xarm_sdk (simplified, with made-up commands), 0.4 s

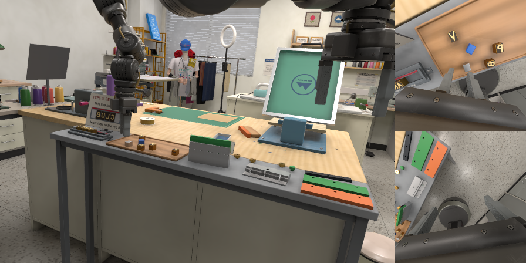R 585 -240 247, 0 0 -100, 0 -100 0, 110. L 277 341 52, 0 0 -100, 15 -99 0, 31. Base. Camera 152 -589 295, 38 89 -24, 93 -37 8
right.set_servo_cartesian([585.4, -240.3, 247.5, 180.0, 0.0, 0.0])
right.set_gripper_position(850)
left.set_servo_cartesian([276.8, 341.2, 52.4, 179.9, -0.2, 8.7])
left.set_gripper_position(242)
base.move(0.0, 0.0, 0.0)

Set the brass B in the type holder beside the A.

right.set_servo_cartesian([585.5, -240.3, 247.3, 180.0, 0.0, 0.0])
left.set_servo_cartesian([320.5, 280.8, 52.2, 179.8, -0.2, 34.2])
